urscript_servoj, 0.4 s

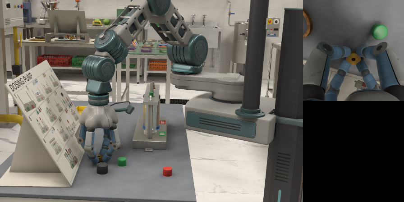R joints -13 -67 43 95 0 41 -19, 293 456 19, 0 0 -100, -16 99 0, 23, tips 0 -21 157, 21 0 157, 0 21 157, -22 0 157. Torso joints 593. Base. Camera -407 1343 463, 49 -84 -24, -86 -51 3
servoj([-0.2352, -1.1644, 0.7557, 1.6616, -0.0021, 0.7232, -0.3292])
rq_move(218)
set_thumb([0.000, -0.021, 0.157])
set_index([0.021, 0.000, 0.157])
set_middle([0.000, 0.021, 0.157])
set_ring([-0.022, 0.000, 0.157])
set_torso([0.593])
set_base([0.000, 0.000, 0.0000])

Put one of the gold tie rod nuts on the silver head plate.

servoj([-0.2353, -1.1643, 0.7215, 1.6645, -0.0021, 0.7544, -0.3290])
rq_move(241)
set_thumb([0.000, -0.009, 0.152])
set_index([0.003, 0.000, 0.148])
set_middle([0.000, 0.003, 0.148])
set_ring([-0.004, 0.000, 0.148])
set_base([0.000, 0.000, -0.0004])
